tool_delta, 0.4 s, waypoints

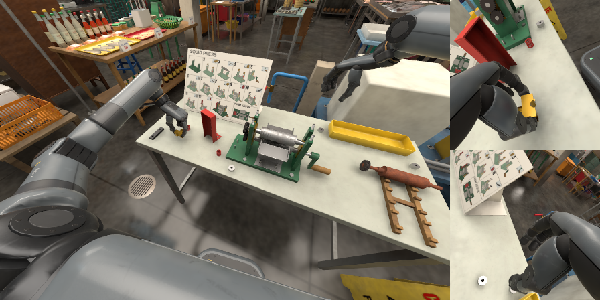R 380 272 487, 0 100 0, -35 0 94, 52, tips 17 12 123, 27 81 125, 6 81 125, -16 81 121. L -206 473 500, -5 99 -13, -99 -3 15, 13, tips 16 -26 123, 25 -65 124, 6 -45 64, -13 -42 57. Base. Head 14 50. Camera 1311, 0 77 64, 100 0 0

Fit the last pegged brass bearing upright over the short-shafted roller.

R500500500500500502501t500500500i500500500m500500500r500500500 L510502493508467501487t503486497i499513496m500500500r500501500 B500500500
